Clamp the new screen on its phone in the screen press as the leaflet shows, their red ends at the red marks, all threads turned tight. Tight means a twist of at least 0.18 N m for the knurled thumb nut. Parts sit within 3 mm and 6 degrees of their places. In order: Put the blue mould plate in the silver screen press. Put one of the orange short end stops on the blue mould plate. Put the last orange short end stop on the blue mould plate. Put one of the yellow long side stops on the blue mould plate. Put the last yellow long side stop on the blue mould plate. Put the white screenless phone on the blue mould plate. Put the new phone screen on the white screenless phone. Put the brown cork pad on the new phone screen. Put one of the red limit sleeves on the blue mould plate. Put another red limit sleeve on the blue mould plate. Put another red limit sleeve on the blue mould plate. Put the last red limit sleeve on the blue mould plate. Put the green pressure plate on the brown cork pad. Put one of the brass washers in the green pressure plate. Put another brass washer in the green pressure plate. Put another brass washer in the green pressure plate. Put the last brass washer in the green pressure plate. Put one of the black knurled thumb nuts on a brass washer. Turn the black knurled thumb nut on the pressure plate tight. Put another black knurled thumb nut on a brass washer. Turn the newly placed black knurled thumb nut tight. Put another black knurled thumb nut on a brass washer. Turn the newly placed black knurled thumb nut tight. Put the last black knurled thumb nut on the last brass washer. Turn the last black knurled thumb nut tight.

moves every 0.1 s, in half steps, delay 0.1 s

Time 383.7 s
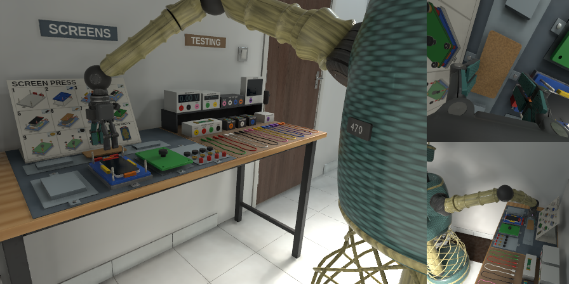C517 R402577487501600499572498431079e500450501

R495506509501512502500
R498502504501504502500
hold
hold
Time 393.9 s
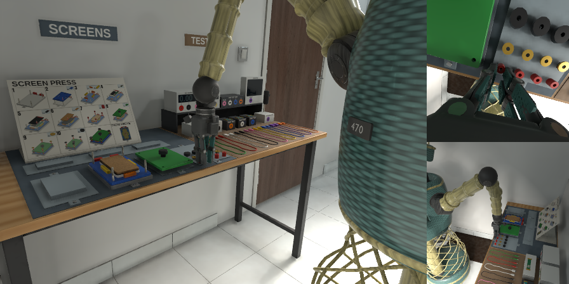C517 R494582471500600500575501566015e530413498

R482464484500504500500
R455458460501506502500e508488491
R434462440502508499500
R419468429500510500500
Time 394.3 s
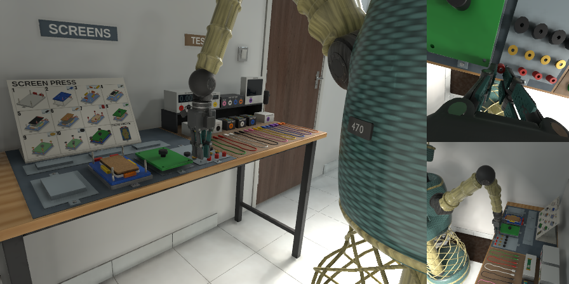C517 R489575467499600500577500564015e534410497

R413474424498510501500e453506471
R414474423498510501500e452510472
R413476424498512501500e448510465
R413478424498512501500e448510457
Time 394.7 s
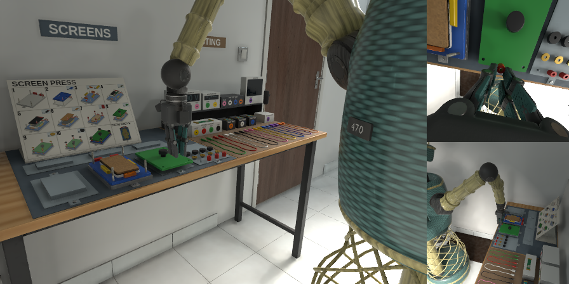C517 R471568451500600501582499558015e523410489

R412484422498510501500e444512453
R412490422498510501500e437516448
R418498427498510501500e440520448
R427502435498510501500e447520453
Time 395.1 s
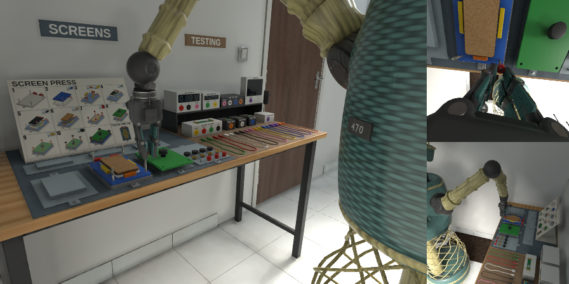C517 R454565437500600501586499552015e510412479

R439504447498508501500e457518460
R452504459500506503500e465516466
R466506471500504503500
R478506482
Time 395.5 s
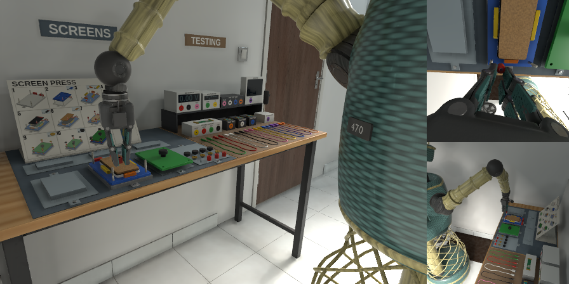C517 R437566423500600500589500545015e500417469

R490504490500502500500
hold
hold
R500500500
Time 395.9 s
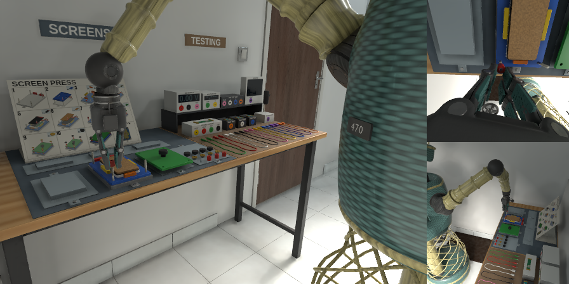C517 R434566420500600500590500544015e497418467

hold
R500500500
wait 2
R500500500
R500502500
R500504500
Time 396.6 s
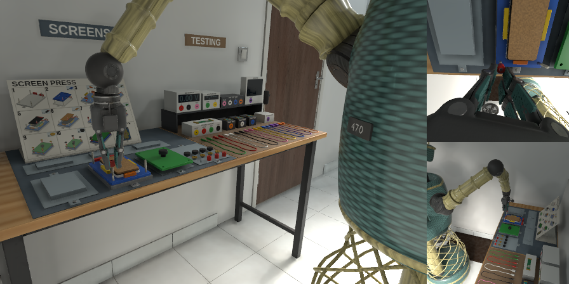C517 R434566420500600500590500544015e497418467

R500506500
R500508500
R502510499
R500510497
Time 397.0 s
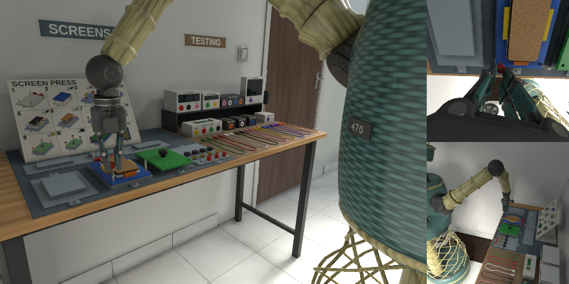C517 R434568421500600500590500544015e496419466

R499510498
R499510498
R499510498
R499508498
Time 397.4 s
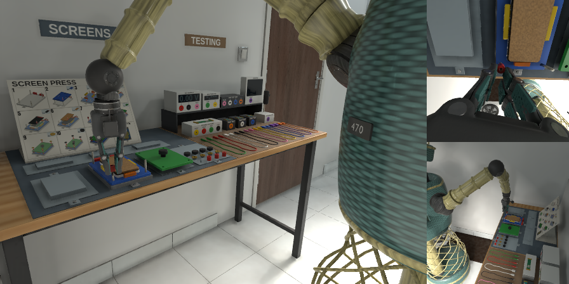C517 R434570420500600500590500544015e495420465

R499508498
R499510498
R497510497
R499508498
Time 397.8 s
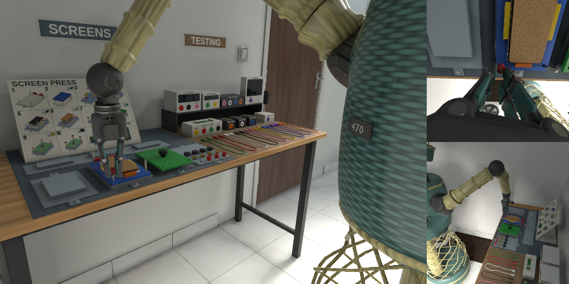C517 R434573420500600500590500544015e494421464

R502506499
R503506500e501504507
R506504501e502504509
R504502502e500502503
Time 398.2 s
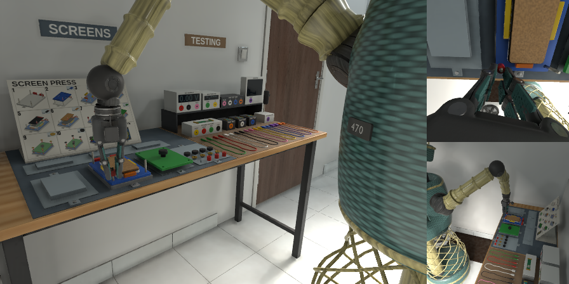C517 R434574420500600500590500544015e493421464

R500506500
R499510498
R499510498
R499508498
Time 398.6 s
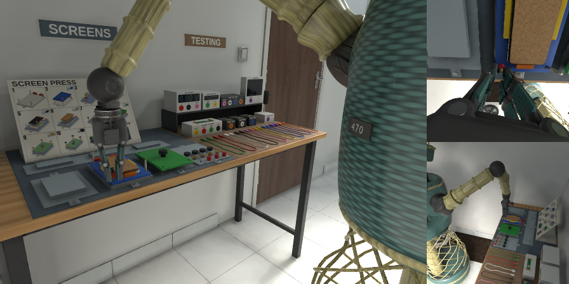C517 R434575421500600500590500544015e492422464

R502508499
R502508499
R502508499
hold
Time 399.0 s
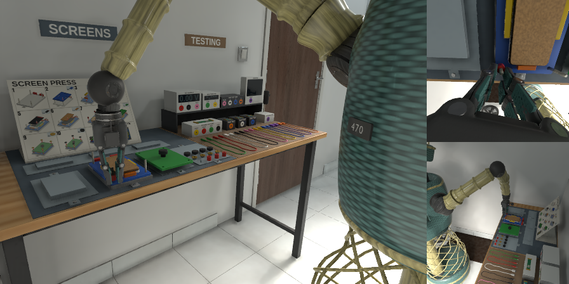C517 R434577420500600500590500544015e491423463

R500502500
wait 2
R500500500500500500510
R502500499500500500508
hold
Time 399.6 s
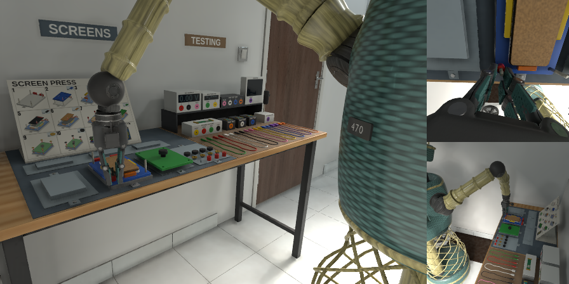C517 R434578421500600500590500544015e491423463

hold
R500490500
R500474500
R508458507e527478524
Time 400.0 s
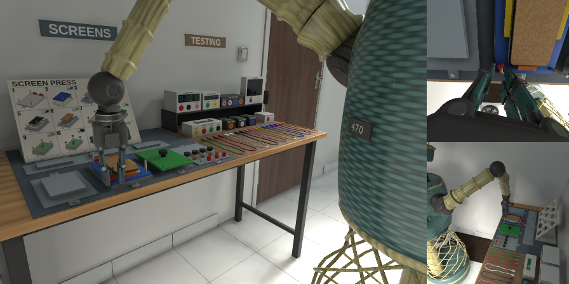C517 R434577420500600500590500544023e491423463

R522446518500498500500e543470537
R544454539500494500500e555466546
R570476562500492500500e561470553
R585494573500490500500e563474559
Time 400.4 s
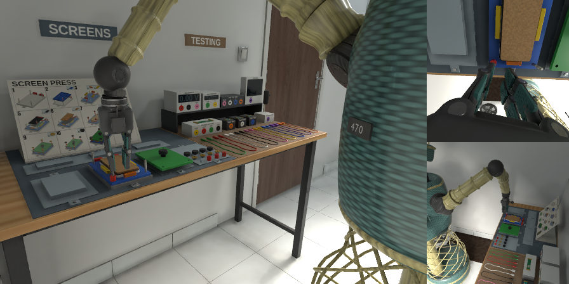C517 R437568423500600500589500545023e500417470

R589500575502490499500e562480558
R588504578502490499500
R588508578502490499500
R587514576502490499500e557490549
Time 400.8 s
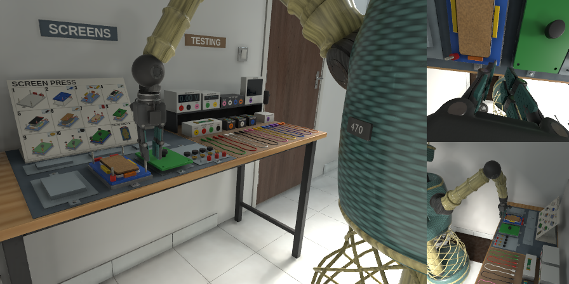C517 R458567441499600500585501553023e515412483

R586520575502490499500
R586522575502490499500
R587520576502490499500e554494538
R586518572502492499500e557498542
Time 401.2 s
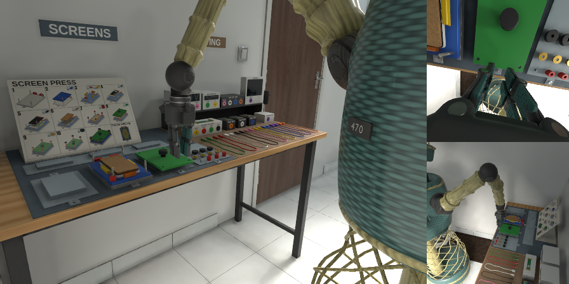C517 R477571457499600500581501559023e527409492

R580518567502492499500e543494522
R568518558502492499500e514480486
R553512547502494499500e495476468
R538506534502496499500e488480466
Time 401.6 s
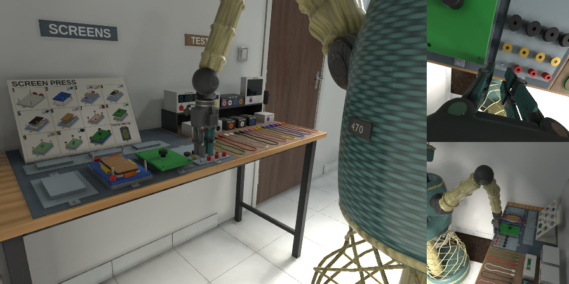C517 R495575472499600499577501564023e537408497

R523504522502496499500e485486471
R513504513e488492482
Re492496491
hold
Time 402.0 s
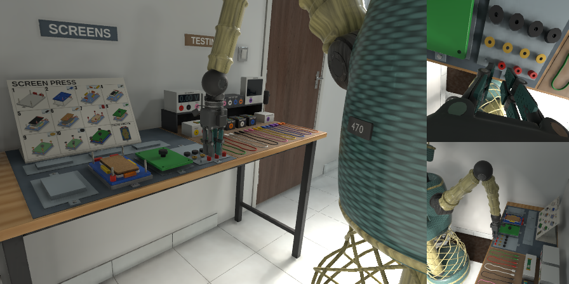C517 R501577477499600499575501566023e535404492

hold
hold
hold
hold
R500504500
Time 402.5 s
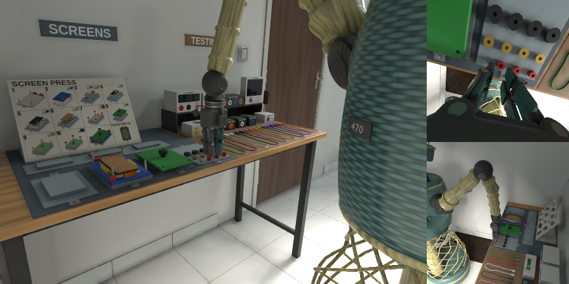C517 R501577477500600500575500566023e534404491

R501512502
R500518500
R499518498
R502514499
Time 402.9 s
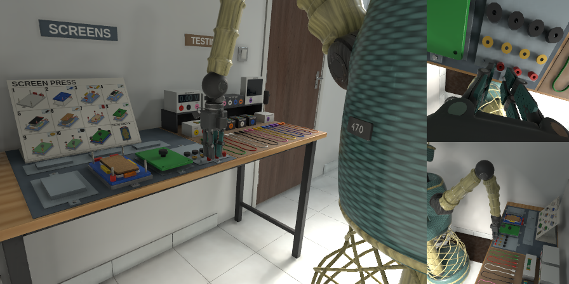C517 R501579477500600500575500566023e530405489

R502508499
hold
hold
R500500500
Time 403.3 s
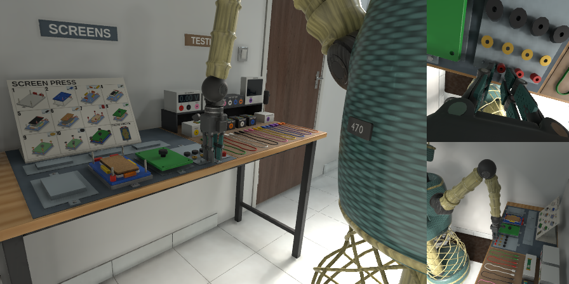C517 R501581477500600500575500566023e525406486

hold
hold
R502500499
R502500499500500500477
hold
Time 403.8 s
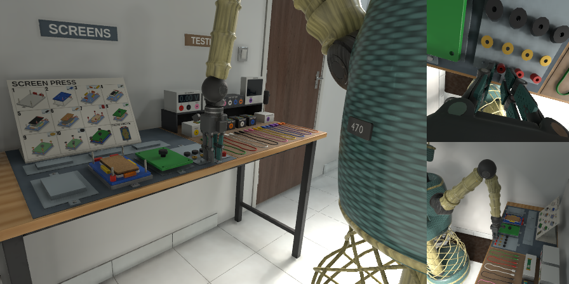C517 R501582477500600500575500566023e525406486

hold
hold
R499492498
R497478497
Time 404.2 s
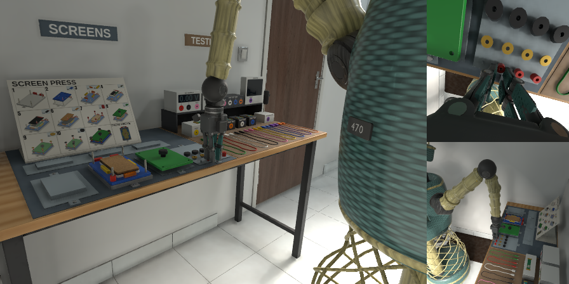C517 R501581477500600500575500566015e525406486

R485468484500498500500e547490526
R458464464501494502500e532494518
R436468446500490500500e508500507
R423474434500486500500e486508499
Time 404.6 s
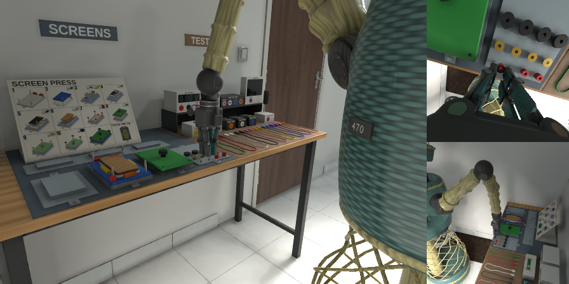C517 R495575472500600500573500568015e533405490

R419478432500486500500e475514497
R418478430498488501500e469516494
R421478430498488501500e467516491
R421478430498486501500e464516488
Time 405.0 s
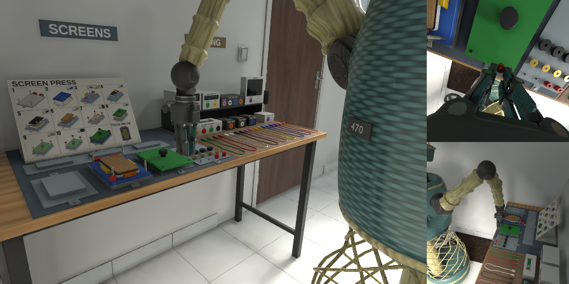C517 R477570458500600501566499575015e527407489

R423480434498486501500e463516486
R432484442498490501500e465516485
R444490453498492501500e467514485
R456498461498492501500e469514487
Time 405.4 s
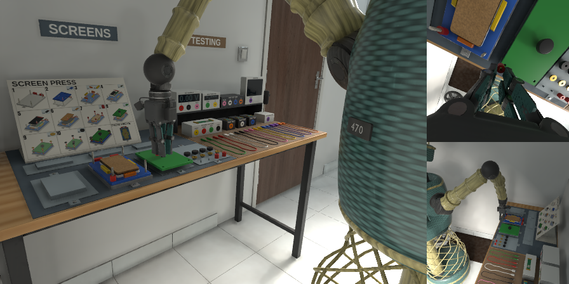C517 R461566444500600500559500581015e519410485

R470504473e474512487
R481504482500496500500e482508491
R490502490e492506496
hold
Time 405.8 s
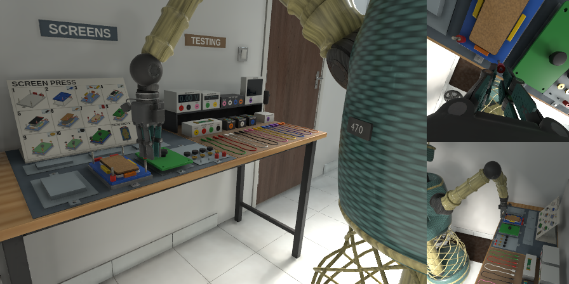C517 R455566439500600500556500583015e513413482

R500500500
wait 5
R502500499
R502502499
R502504499
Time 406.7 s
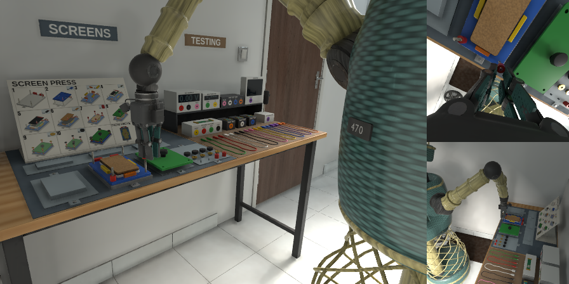C517 R455566439500600500556500583015e513413482

R500506497
R500508497
R500508497
R500508500
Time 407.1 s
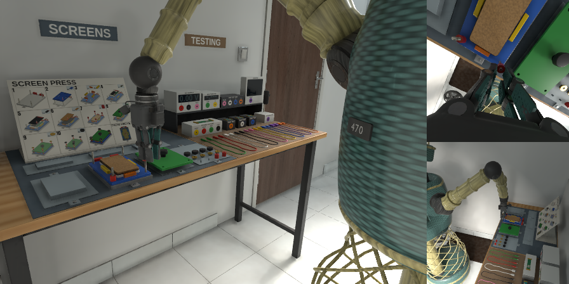C517 R455568439500600500556500583015e512413481

R500510500
R500510497
R500510497
R502510499
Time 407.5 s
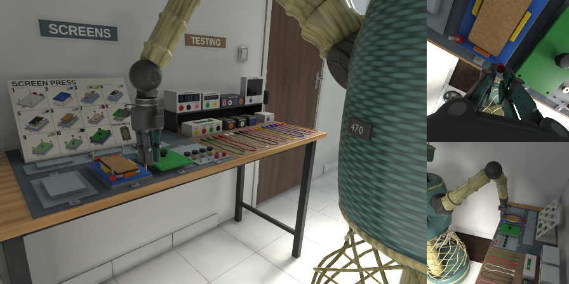C517 R455570438500600500556500583015e510414480

R500510497
R499508498
R497508497
R500508497
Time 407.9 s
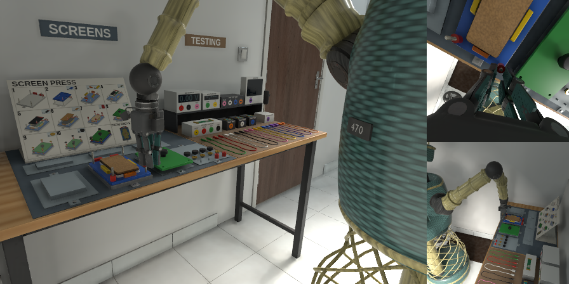C517 R455572438500600500556500583015e508415479

R502506499
R504504502e502504509
R504502505
R503504503
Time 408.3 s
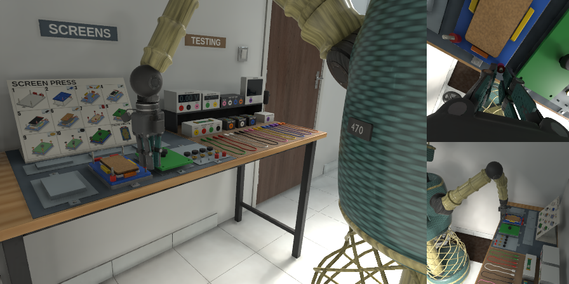C517 R455574439500600500556500583015e507416479

R500506500500500500500
R500508497
R500510497
R499510498
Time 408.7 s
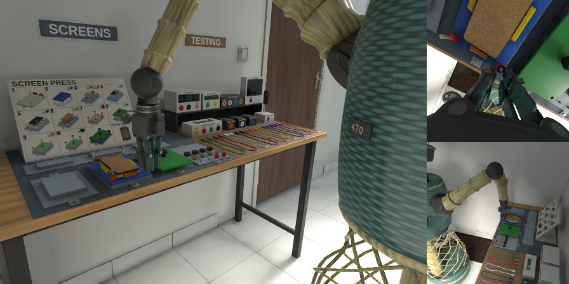C517 R455575439500600500555500583015e507416479

R500508500
R502508499
R502506499
R500504500
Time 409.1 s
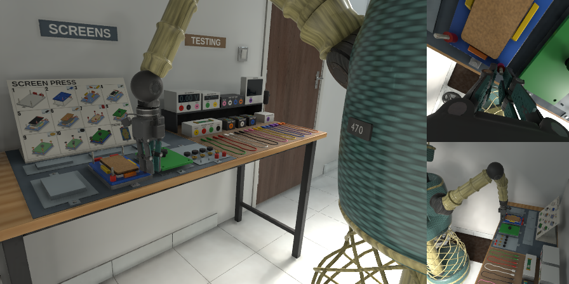C517 R455577439500600500555500583015e505417478

hold
hold
R500502500500500500510
R502502499500500500508
hold
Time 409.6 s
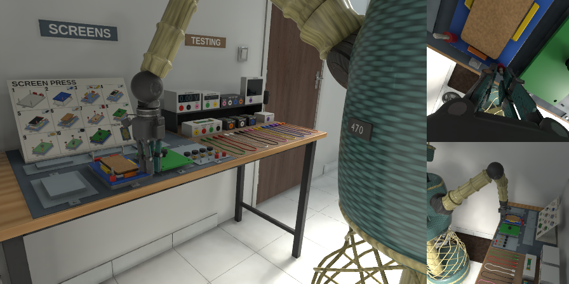C517 R455577439500600500555500583015e505417478

hold
R500490500
R499472498
R508456507500494500500e538482531
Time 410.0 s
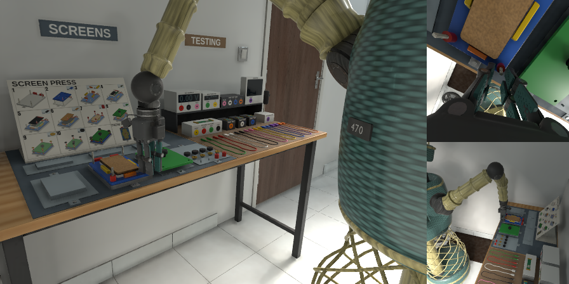C517 R455577439500600500555500583023e505417478

R524446524500482500500e561482553
R546460548500464500500e575490573
R569488570502444499500e580508590
R581510581502434499500e584520594
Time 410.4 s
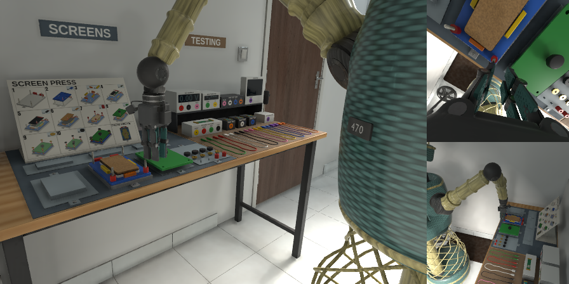C517 R460568444500600500543501590023e517414488

R583520584500432500500e587526592
R585520583500430500500e589524582
R588522583502428499500e578506552
R583522580503432500500e548472499
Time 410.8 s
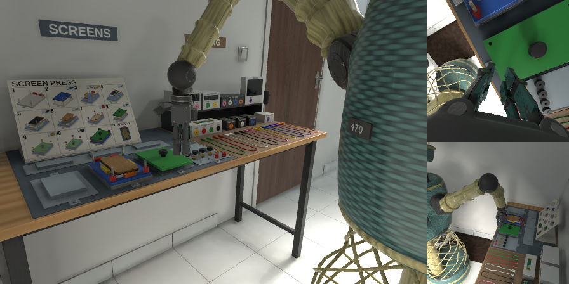C517 R478571462499600499493501600023e538419508

R576518575503438500500e520448464
R564514564504446499500e502450455
R553510553503458497500e492462458
R540508540502470499500e489474468
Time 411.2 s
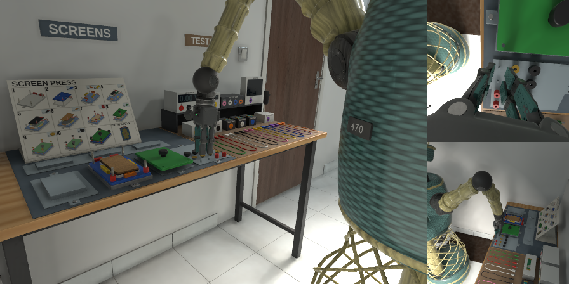C517 R495575477499600499448500585023e545411505

R524506527502480499500e491484479
R513502513502488499500e492492486
R505500503e497496493
hold
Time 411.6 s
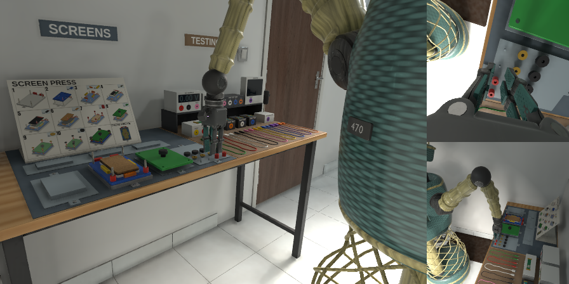C517 R501577484500600499434500575023e544408501

hold
hold
hold
R499504498e483498488
R500512500e465498479
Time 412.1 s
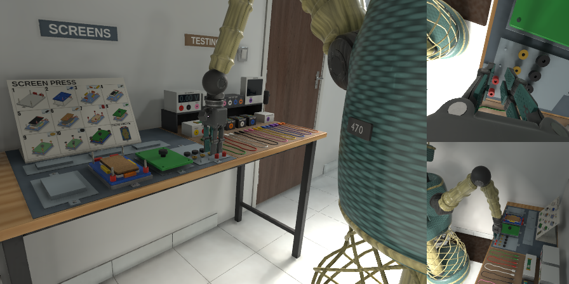C517 R501577484500600500434500575023e544407500

R499518498e456500474
R500520497e455504472
R502516499e465504479
R502508499
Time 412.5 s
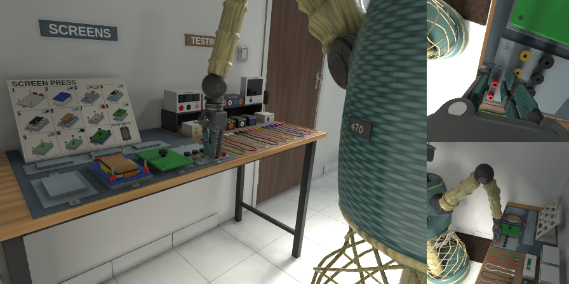C517 R501580484500600500434500575023e535408495

hold
R502500499
R500500500
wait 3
R500500497500500500477
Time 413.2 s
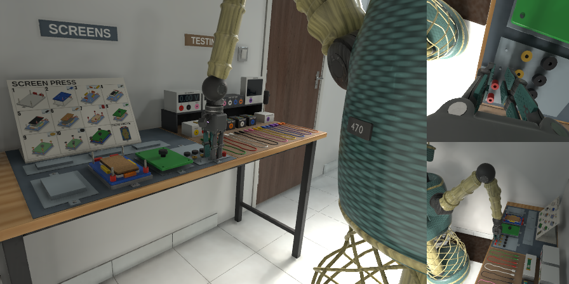C517 R501582484500600500434500575023e532408494

hold
hold
R500498500
R500490500
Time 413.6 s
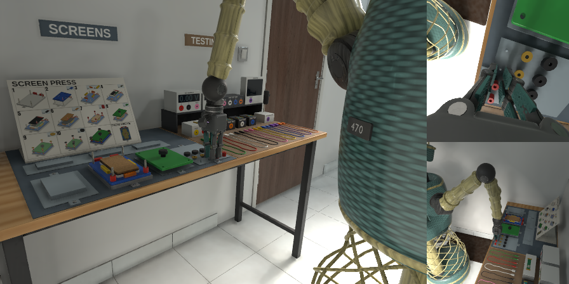C517 R501582484500600500434500575015e532408494

R496478498
R477468490
R444464481
R415466471e507512518
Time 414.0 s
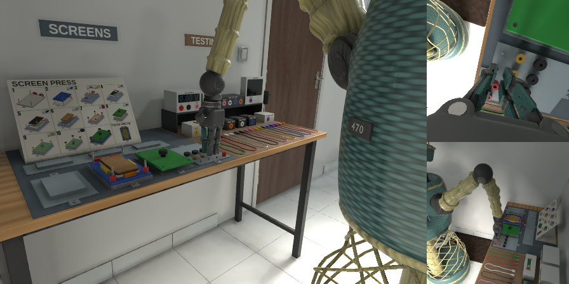C517 R498577482500600500434500575015e537407496

R396472466e486520514
R391476464e469524507
R390476463e463524499
R390480463e454526494
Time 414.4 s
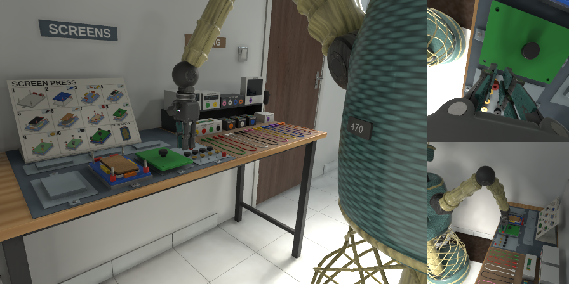C517 R475570476501600500434501575015e535410499

R387484462e446530490
R387490462e442530485
R387494462e437532479
R390494463e436532475
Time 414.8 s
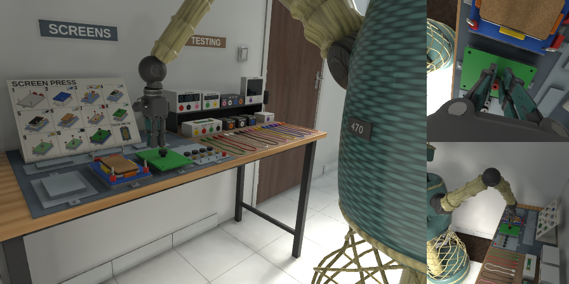C517 R450567468501600500434501575015e523416496

R390492463e436534472
R387492462e435536468
R390494463e437536463
R398496466e440536464
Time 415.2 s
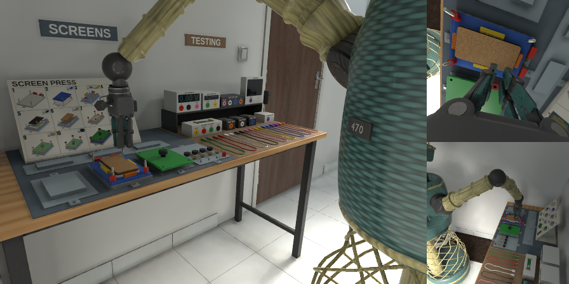C517 R425566460501600500434501575015e509424490

R409496470e447532466
R423498475e455530470
R440504479e463526473
R459506487e474520480
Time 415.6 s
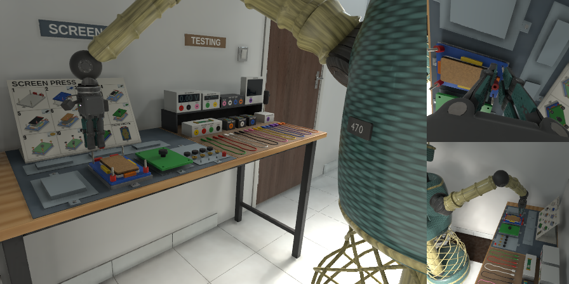C517 R408565455501600499434501575015e496431483

R474504493e483514488
R486502496e491508495
Re497502497
hold
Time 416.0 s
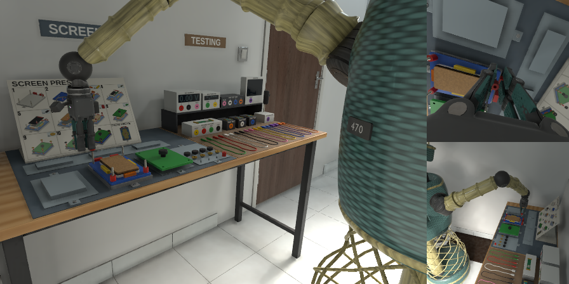C517 R401566453500600499434501575015e492435480

R502500499
hold
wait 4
R499500498
R499504498
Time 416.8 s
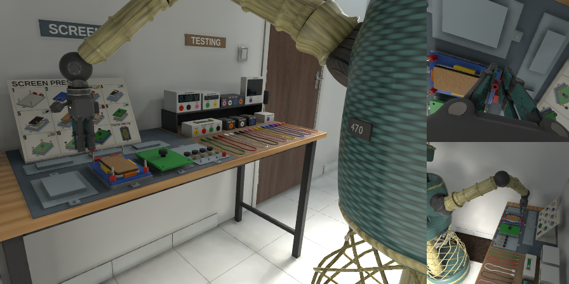C517 R401566453500600499434500575015e492435480

R502508499
R502508499
R502508499
R502508499
